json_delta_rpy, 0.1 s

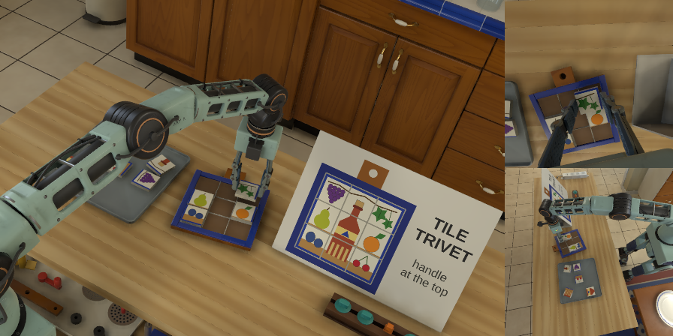R 717 -118 62, -1 0 -100, 31 -95 0, 51. Base. Camera -316 -600 1223, 65 30 -70, 54 -83 14

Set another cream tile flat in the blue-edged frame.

{"arm": {"position": {"x": 0.6, "y": -0.3, "z": -1.0}, "grip": 0.34}}
